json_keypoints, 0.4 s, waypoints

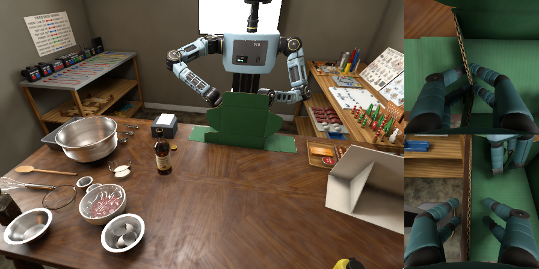R 410 -24 933, 2 68 -73, 100 0 3, 40, tips 19 -28 131, 19 27 131, -19 28 131, -19 -28 131. L 491 100 915, 33 -1 -94, -1 -100 0, 0, tips 20 2 129, 19 -10 130, -19 -7 128, -19 6 128. Base. Camera 1476 -8 1581, -81 -17 -56, -20 98 -1
{"right": {"points": [408.3, -106.1, 1020.4, 380.5, -24.2, 932.0, 440.1, -24.0, 933.5], "thumb": [18.7, -28.3, 130.9], "index": [18.6, 27.5, 130.8], "middle": [-18.6, 27.9, 131.0], "ring": [-18.6, -27.7, 130.9]}, "left": {"points": [450.9, 100.9, 1027.9, 490.8, 90.3, 914.7, 491.0, 110.3, 914.7], "thumb": [19.6, 2.2, 129.3], "index": [18.6, -10.0, 129.8], "middle": [-18.6, -6.6, 128.3], "ring": [-18.6, 6.4, 127.9]}, "base": [0.0, 0.0, 0.000]}

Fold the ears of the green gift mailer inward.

{"right": {"points": [407.5, -145.9, 1019.3, 382.3, -60.6, 933.2, 442.6, -62.7, 934.6], "thumb": [18.7, -28.4, 131.0], "index": [18.6, 27.9, 130.8], "middle": [-18.6, 27.4, 130.7], "ring": [-18.6, -27.8, 131.0]}, "left": {"points": [451.5, 100.9, 1007.6, 490.6, 90.2, 894.2, 490.9, 110.2, 894.1], "thumb": [18.7, -20.9, 112.8], "index": [18.6, 25.9, 104.0], "middle": [-18.6, 24.5, 105.3], "ring": [-18.6, -24.0, 105.2]}, "base": [-0.1, 0.0, 0.000]}
